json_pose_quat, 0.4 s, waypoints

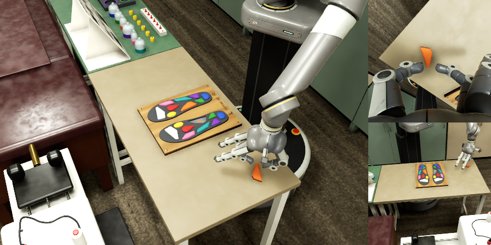R 568 189 47, 0 -7 -100, 26 -96 7, 26, tips 0 -26 158, 30 124 158, 0 24 159, -30 125 157. Base. Camera 1303 375 986, -59 -37 -72, -52 85 -1
{"arm": {"position": [0.568, 0.189, 0.047], "rotation": [0.036, 0.991, 0.131, -0.002], "gripper": 0.026, "thumb": [0.000, -0.026, 0.158], "index": [0.030, 0.124, 0.158], "middle": [0.000, 0.024, 0.159], "ring": [-0.030, 0.125, 0.157]}, "base": [0.000, 0.000, 0.000]}

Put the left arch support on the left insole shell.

{"arm": {"position": [0.572, 0.194, 0.035], "rotation": [0.030, 0.991, 0.131, 0.003], "gripper": 0.027, "index": [0.030, 0.126, 0.157], "middle": [0.000, 0.024, 0.160], "ring": [-0.030, 0.125, 0.158]}}
